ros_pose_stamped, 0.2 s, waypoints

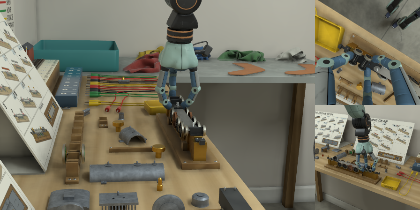R 410 -2 62, 3 -15 -99, -24 96 -15, 41, tips 0 -45 146, 18 10 148, -18 10 148. Base. Camera 340 1053 304, 10 -97 -23, -99 -11 3
pose: {position: {x: 0.4104, y: -0.0021, z: 0.0624}, orientation: {x: -0.121, y: 0.990, z: -0.075, w: 0.008}}
gripper: {position: 0.0412}
thumb: {thumb_x: 0.0000, thumb_y: -0.0446, thumb_z: 0.1462}
index: {index_x: 0.0181, index_y: 0.0102, index_z: 0.1478}
middle: {middle_x: -0.0178, middle_y: 0.0100, middle_z: 0.1475}
base: {forward: 0.0000, left: 0.0000, turn_left: 0.000}

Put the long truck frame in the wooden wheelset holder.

pose: {position: {x: 0.4104, y: -0.0020, z: 0.0663}, orientation: {x: -0.121, y: 0.990, z: -0.075, w: 0.009}}
gripper: {position: 0.0263}
thumb: {thumb_x: 0.0000, thumb_y: -0.0370, thumb_z: 0.1450}
index: {index_x: 0.0105, index_y: 0.0070, index_z: 0.1450}
middle: {middle_x: -0.0110, middle_y: 0.0071, middle_z: 0.1448}
